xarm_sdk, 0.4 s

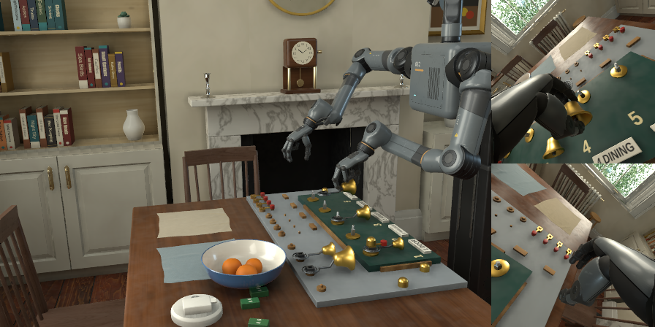R 506 -323 182, -1 0 -100, 100 5 -1, 54, tips 17 11 123, 27 82 125, 6 82 125, -13 40 67. L 395 -45 130, 0 0 -100, -100 -4 0, 39, tips 17 -21 124, 26 -75 125, 6 -77 124, -14 -42 56. Base. Camera 1011 1602 654, -14 -96 -24, -99 15 -3
right.set_servo_cartesian([506.2, -322.7, 181.7, -179.6, 0.0, 92.7])
right.set_gripper_position(481)
right.move_thumb(17.3, 11.4, 123.5)
right.move_index(26.8, 81.9, 124.6)
right.move_middle(5.6, 82.3, 124.5)
right.move_ring(-13.1, 40.2, 66.6)
left.set_servo_cartesian([394.5, -45.1, 130.1, 179.9, 0.1, -87.6])
left.set_gripper_position(342)
left.move_thumb(16.6, -20.8, 123.5)
left.move_index(26.1, -75.1, 124.7)
left.move_middle(5.6, -76.6, 124.4)
left.move_ring(-13.5, -42.3, 56.2)
base.move(0.0, 0.0, 0.0)

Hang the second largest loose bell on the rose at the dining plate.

right.set_servo_cartesian([506.3, -322.5, 182.0, -179.6, 0.0, 92.7])
right.set_gripper_position(479)
right.move_thumb(17.3, 11.1, 123.5)
right.move_index(27.1, 82.1, 124.6)
right.move_middle(5.6, 82.3, 124.6)
right.move_ring(-13.2, 40.4, 66.4)
left.set_servo_cartesian([382.6, -59.8, 115.5, 179.7, 0.0, -87.7])
left.set_gripper_position(211)
left.move_thumb(18.7, -41.8, 118.5)
left.move_index(25.2, -63.0, 122.6)
left.move_middle(5.6, -66.0, 121.5)
left.move_ring(-13.4, -42.4, 56.1)
